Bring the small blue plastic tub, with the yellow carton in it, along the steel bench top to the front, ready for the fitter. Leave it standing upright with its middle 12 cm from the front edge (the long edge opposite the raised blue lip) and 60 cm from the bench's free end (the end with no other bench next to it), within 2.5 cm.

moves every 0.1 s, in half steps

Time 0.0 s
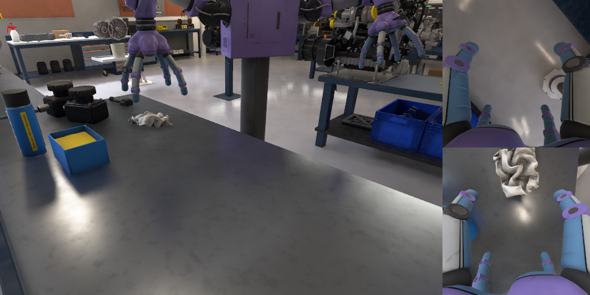C525 R443553481500600500596500471195t500390679i609500679m500609679r391500679 L675541547518595474428495431195t500610679i610500679m500390679r390500679

Ri498500500
Ri492500502
Ri482500505
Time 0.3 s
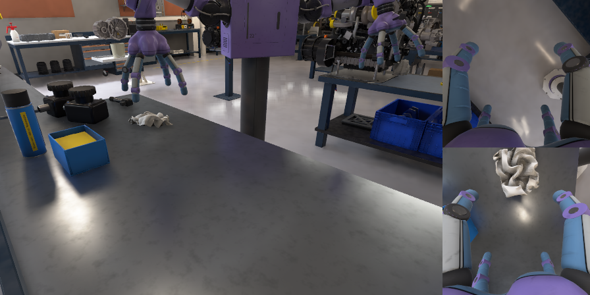C525 R443553481500600500596500471195t500390679i607500679m500609679r391500679 L675541547518595474428495431195t500610679i610500679m500390679r390500679

Ri482500505
Ri482500504
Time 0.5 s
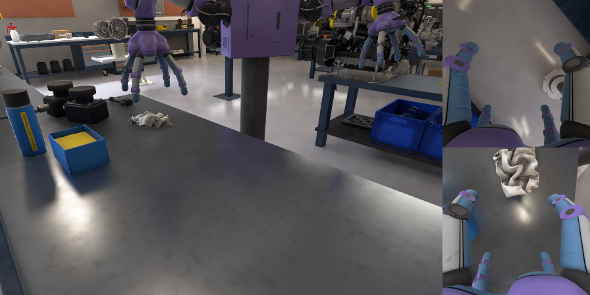C525 R443553481500600500596500471195t500390679i595500683m500609679r391500679 L675541547518595474428495431195t500610679i610500679m500390679r390500679

Ri488500502
Ri491500500
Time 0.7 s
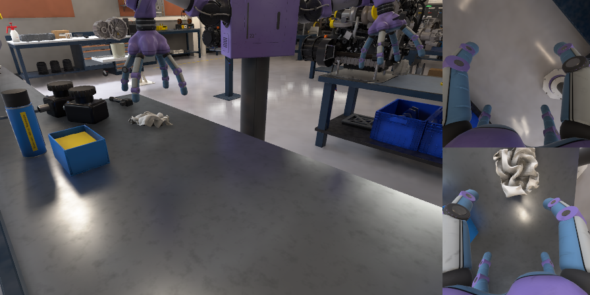C525 R443553481500600500596500471195t500390679i586500685m500609679r391500679 L675541547518595474428495431195t500610679i610500679m500390679r390500679

Ri494500500
Ri495500499
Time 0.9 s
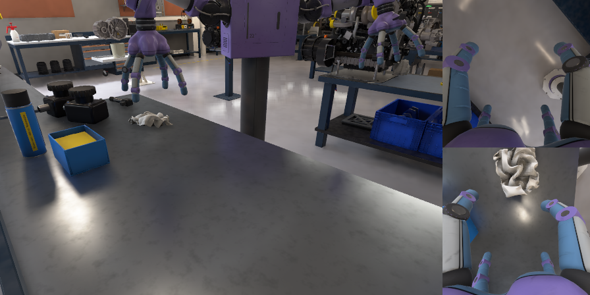C525 R442553481500600500596500471195t500390679i581500684m500609679r391500679 L675541547518595474428495431195t500610679i610500679m500390679r390500679

Ri494500499
hold
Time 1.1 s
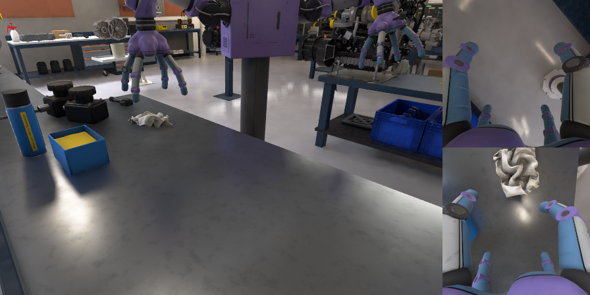C525 R442553481500600500596500471195t500390679i577500684m500609679r391500679 L675541547518595474428495431195t500610679i610500679m500390679r390500679

Ri494500499
Ri494500499
Ri494500499
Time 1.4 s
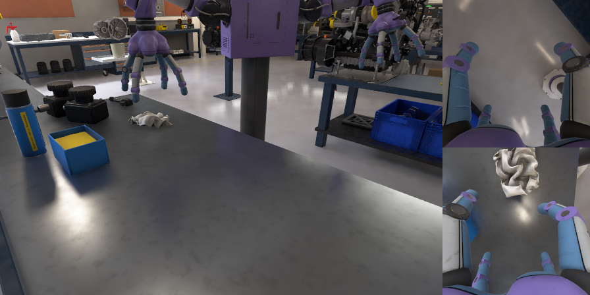C525 R442553481500600500596500471195t500390679i573500683m500609679r391500679 L675541547518595474428495431195t500610679i610500679m500390679r390500679

R500500497499500499500i495500498
R497498483493498496500i495500498
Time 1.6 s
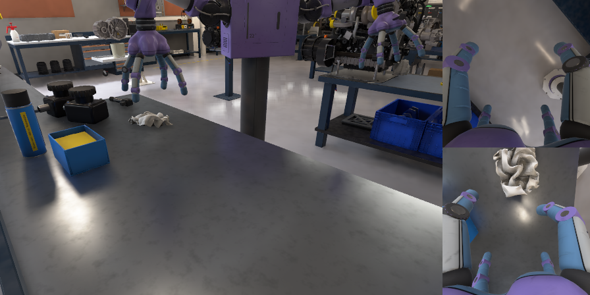C525 R443553481500600500596500471195t500390679i570500682m500609679r391500679 L675541547518595474428495431195t500610679i610500679m500390679r390500679

R495494463486496491500i495500498
R492490443478494486500i495500498
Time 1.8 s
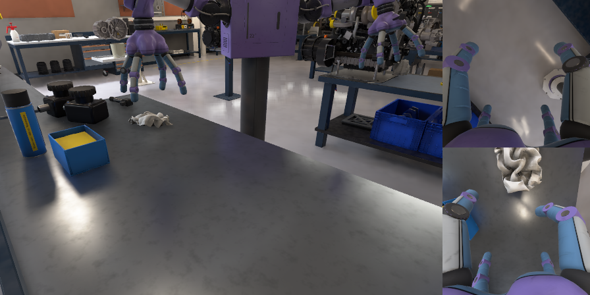C525 R442552477503600495596496473195t500390679i567500681m500609679r391500679 L675541547518595474428495431195t500610679i610500679m500390679r390500679

R493488429469492483500i496500498
R488488422465492481500
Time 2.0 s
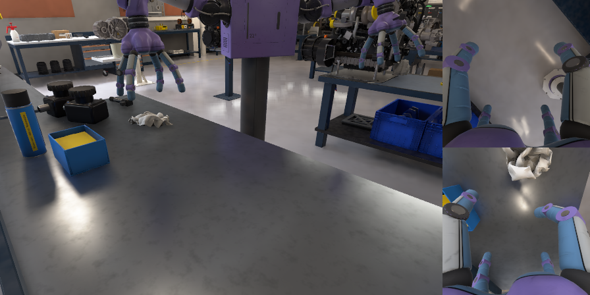C525 R441551470510598485596487477195t500390679i564500680m500609679r391500679 L675541547518595474428495431195t500610679i610500679m500390679r390500679

R488486422465494481500
R487486423465494481500
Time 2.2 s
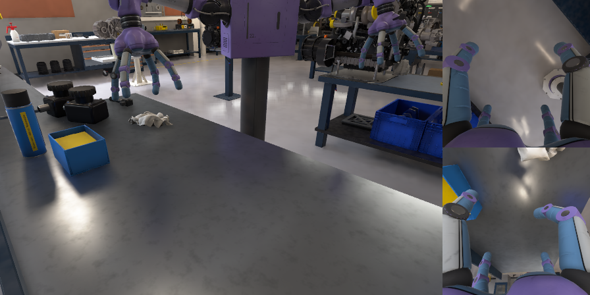C525 R441550463515596477596480480195t500390679i563500679m500609679r391500679 L675541547518595474428495431195t500610679i610500679m500390679r390500679

R488486425463494482500
R488488428463496482500
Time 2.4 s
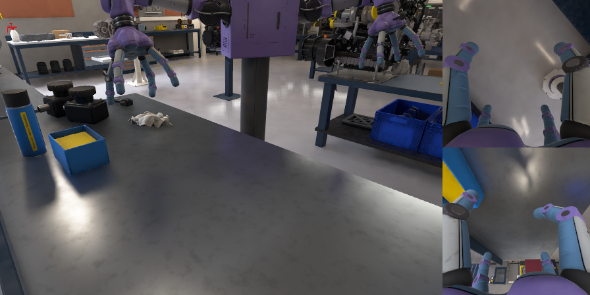C525 R439548453523590463595470487195t500390679i563500679m500609679r391500679 L675541547518595474428495431195t500610679i610500679m500390679r390500679

R488488431463496482500
R490488435463496482500
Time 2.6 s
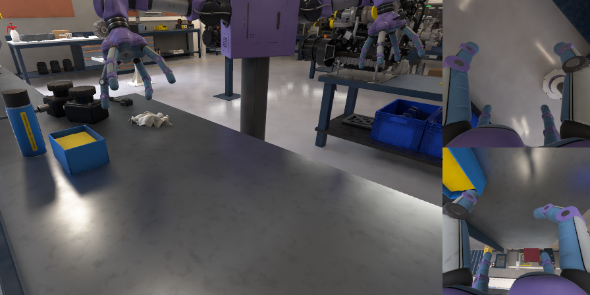C525 R438546446529583453593463492195t500390679i563500679m500609679r391500679 L675541547518595474428494431195t500610679i610500679m500390679r390500679

R490490438463498482500
R490490440462500484500
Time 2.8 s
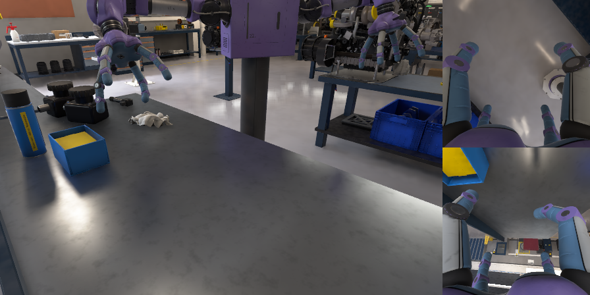C525 R437545439535575443590457498195t500390679i563500679m500609679r391500679 L675541547518595474428495431195t500610679i610500679m500390679r390500679

R490490443462500484500
R492490446461500485500
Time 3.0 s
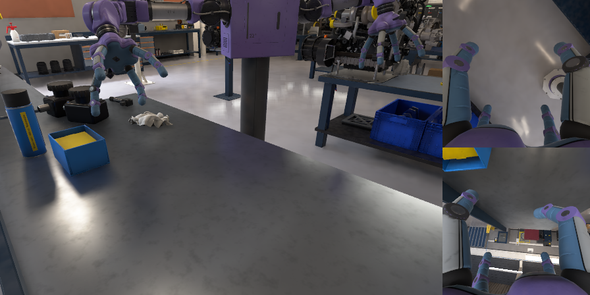C525 R436543433539565434588453505195t500390679i563500679m500609679r391500679 L675541547518595474428495431195t500610679i610500679m500390679r390500679

R492490452462502487500
R494490459463506488500
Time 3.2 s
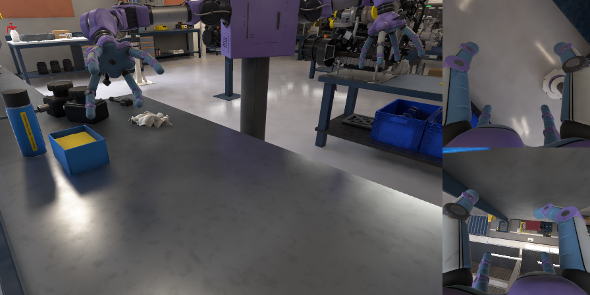C525 R435542428541554426586450511195t500390679i563500679m500609679r391500679 L675541547518595474428495431195t500610679i610500679m500390679r390500679

R493492467468508490500
R492492472468508492500
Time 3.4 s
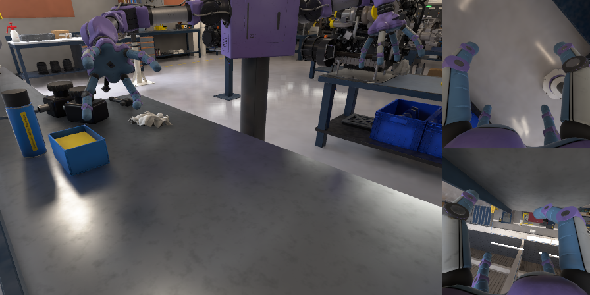C525 R435540424541543420584448515195t500390679i563500679m500609679r391500679 L675541547518595474428495431195t500610679i610500679m500390679r390500679

R492490472465510492500
R491488473465514492500
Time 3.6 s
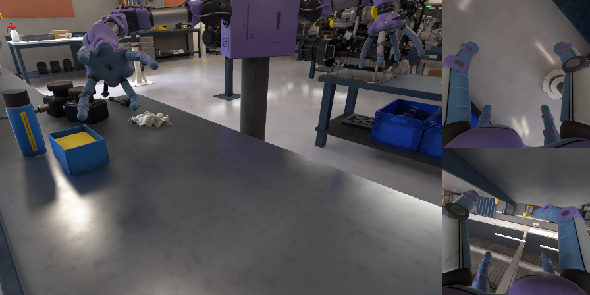C525 R434539422540535416584448518195t500390679i563500679m500609679r391500679 L675541547518595474428495431195t500610679i610500679m500390679r390500679

R491488473465520492500
R489488477468524495500
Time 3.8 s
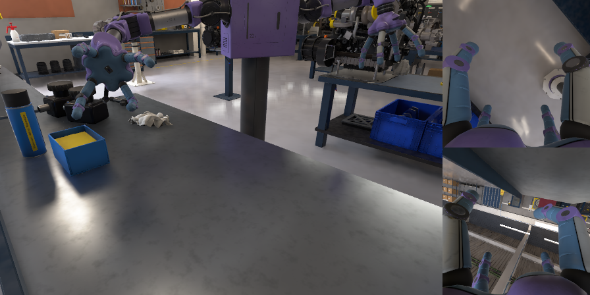C525 R432537418534521408583449520195t500390679i563500679m500609679r391500679 L675541547518595474428495431195t500610679i610500679m500390679r390500679

R489490483472528497500
R489490489479530498500
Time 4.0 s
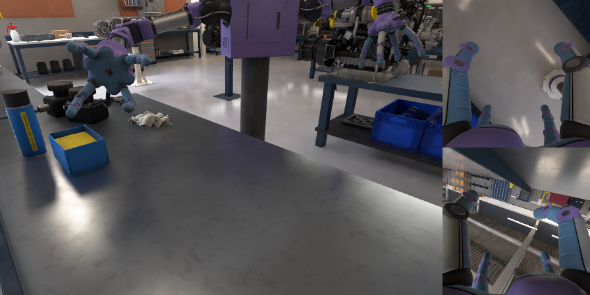C525 R431536416526511404585450517195t500390679i563500679m500609679r391500679 L675541547518595474428495431195t500610679i610500679m500390679r390500679

R489494494487530501500
R489498497496528501500
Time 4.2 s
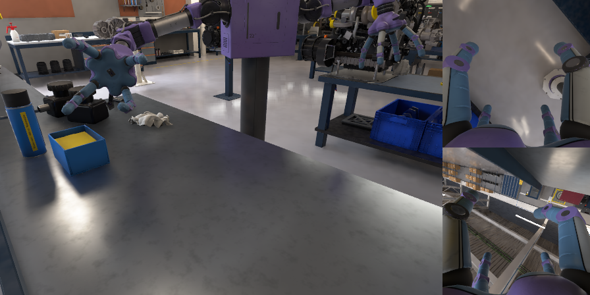C525 R429535416518506402586450512195t500390679i563500679m500609679r391500679 L675541547518595474428495431195t500610679i610500679m500390679r390500679

R486506503506530503500
R483510508513532504500
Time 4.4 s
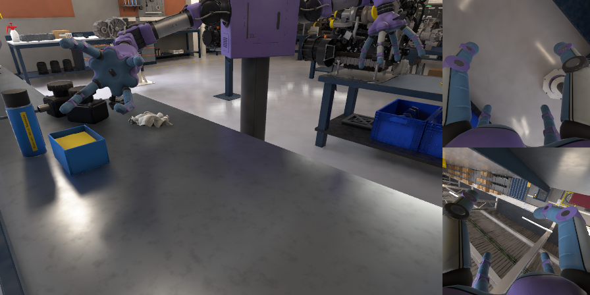C525 R427535416505507400587451501195t500390679i563500679m500609679r391500679 L675541547518595474428495431195t500610679i610500679m500390679r390500679

R481514515520532503500
R480518519525530503500
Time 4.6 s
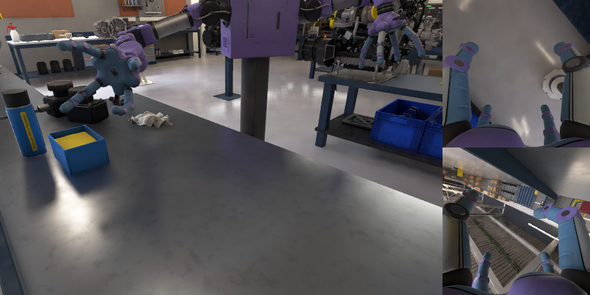C525 R424537417493514401587453488195t500390679i563500679m500609679r391500679 L675541547518595474428495431195t500610679i610500679m500390679r390500679

R480520525530526505500
R480522528531524503500
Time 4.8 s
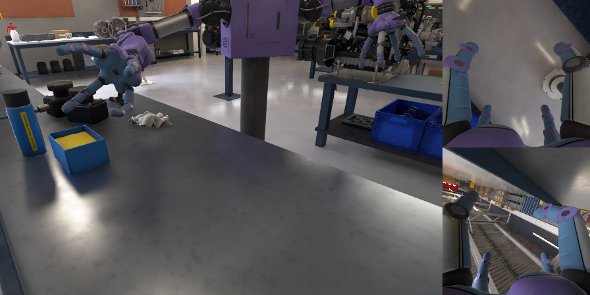C525 R422539420484524404586456475195t500390679i563500679m500610679r391500679 L675541547518595474428495431195t500610679i610500679m500390679r390500679

R477520531533522502500
R475520532535522502500
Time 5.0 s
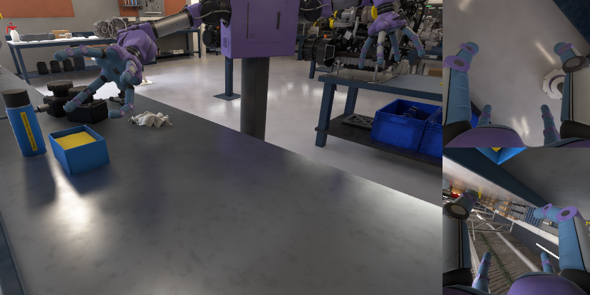C525 R420541422478531408585459466195t500390679i563500679m500610679r391500679 L675541547518595474428495431195t500610679i610500679m500390679r390500679

R474520536535520502500
R474522539534520501500
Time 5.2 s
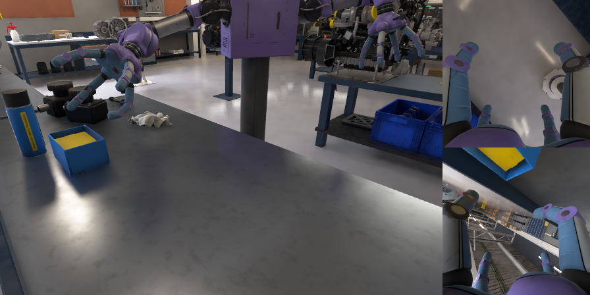C525 R417545427470545416581467453195t500390679i563500679m500610679r391500679 L675541547518595474428495431195t500610679i610500679m500390679r390500679

R470522541534518501500
R468524542535518499500
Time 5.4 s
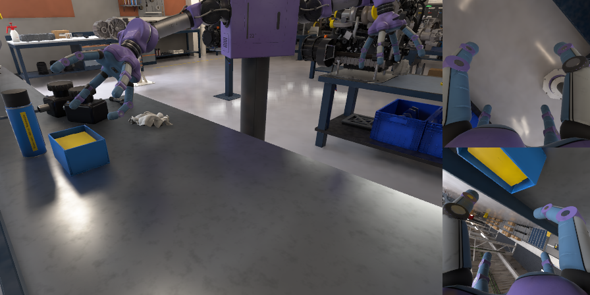C525 R414548432465555424578473444195t500390679i563500679m500610679r391500679 L675541547518595474428495431195t500610679i610500679m500390679r390500679

R467524543537518498500
R467526546537518498500
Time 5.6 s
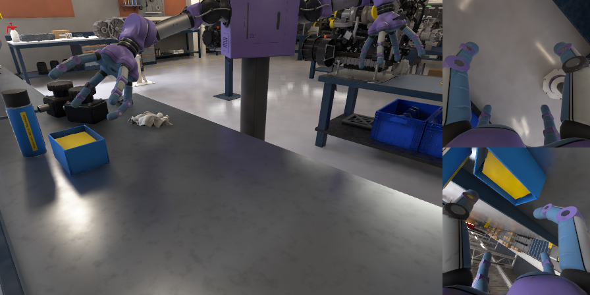C525 R410551437461564434575480437195t500390679i563500679m500610679r391500679 L675541547518595474428495431195t500610679i610500679m500390679r390500679

R465526548535516499500
R465526548534514501500
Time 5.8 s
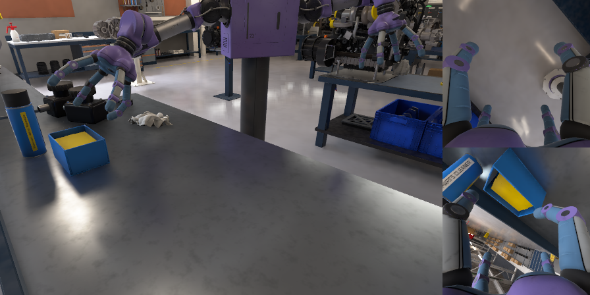C525 R407554442458572445571488431195t500390679i563500679m500610679r391500679 L675541547518595474428495431195t500610679i610500679m500390679r390500679

R470518541528512500500
R480512528520510500500
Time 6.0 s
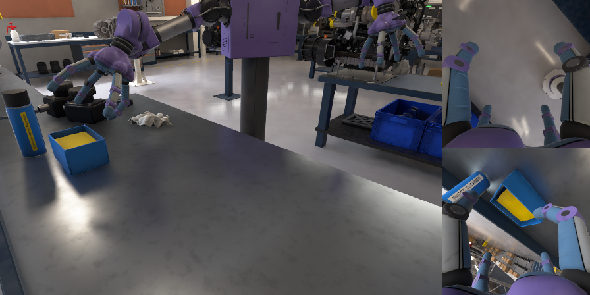C525 R404556447456578454569496428195t500390679i563500679m500610679r391500679 L675541547518595474428495431195t500610679i610500679m500390679r390500679

R487506515511506500500
hold
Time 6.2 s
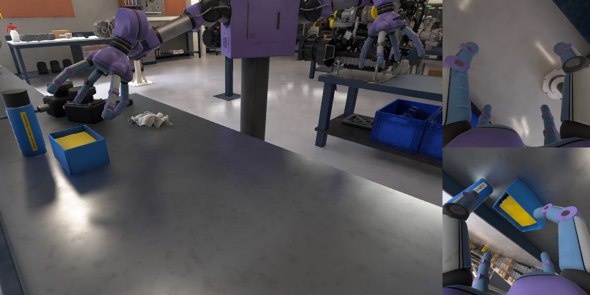C525 R403557449456580459568499426195t500390679i563500679m500610679r391500679 L675541547518595474428495431195t500610679i610500679m500390679r390500679

hold
hold
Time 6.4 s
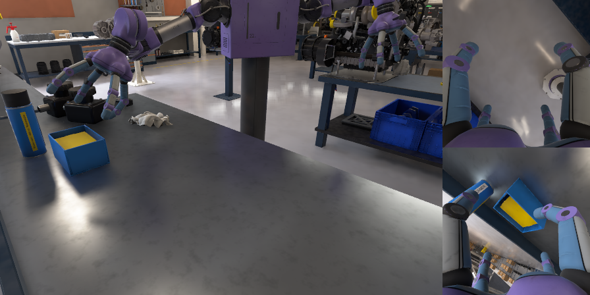C525 R403557449456580459567500426195t500390679i563500679m500610679r391500679 L675541547518595474428495431195t500610679i610500679m500390679r390500679

R500500500
R500502500
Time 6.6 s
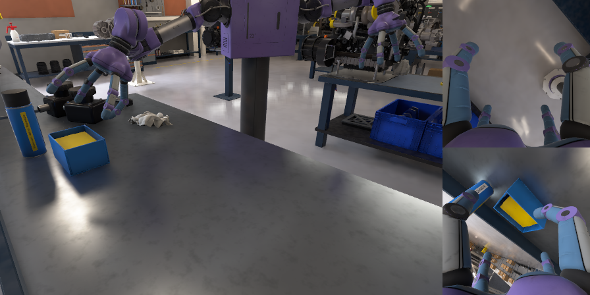C525 R403557449455580459567500426195t500390679i563500679m500610679r391500679 L675541547518595474428495431195t500610679i610500679m500390679r390500679

R497518497499500501500
R494540491496500504500
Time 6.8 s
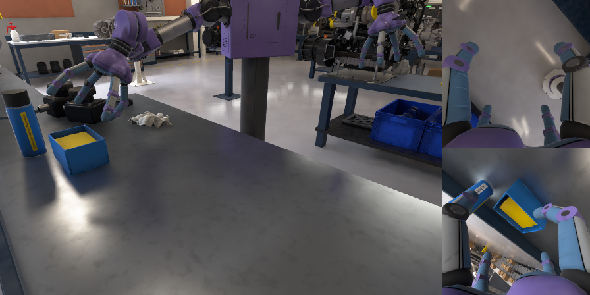C525 R402558449455579459567500426195t500390679i563500679m500610679r391500679 L675541547518595474428495431195t500610679i610500679m500390679r390500679

R490560487494500506500
R488570484494500508500
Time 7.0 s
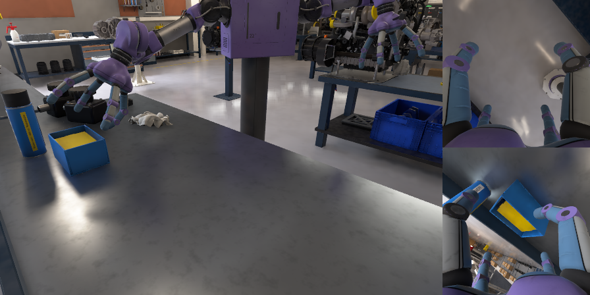C525 R401564447454578458567500426195t500390679i563500679m500610679r391500679 L675541547518595474428495431195t500610679i610500679m500390679r390500679

R486570483493500507500
R485564484
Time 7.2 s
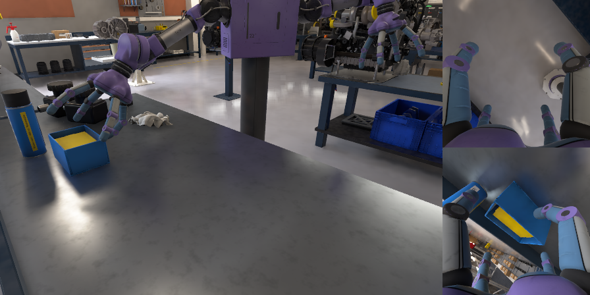C525 R399573445451575456567500426195t500390679i563500679m500610679r391500679 L675541547518595474428495431195t500610679i610500679m500390679r390500679

R486548488497500503500
R490532490
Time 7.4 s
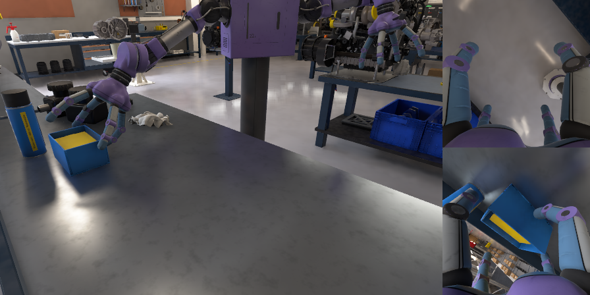C525 R398578444451575456567500426195t500390679i563500679m500610679r391500679 L675541547518595474428495431195t500610679i610500679m500390679r390500679

R496516496
R499506499
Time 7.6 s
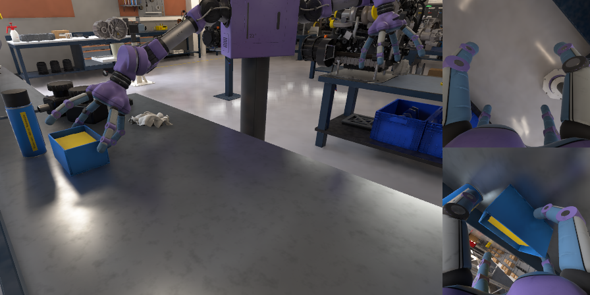C525 R398579443451575456567500426195t500390679i563500679m500610679r391500679 L675541547518595474428495431195t500610679i610500679m500390679r390500679

hold
hold
hold
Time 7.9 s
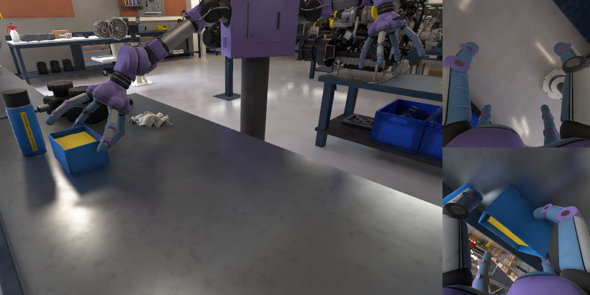C525 R398579443451575455567500426195t500390679i563500679m500610679r391500679 L675541547518595474428495431195t500610679i610500679m500390679r390500679

Rt500505500m500497500
Rm500484505
Rt500505500m500484504
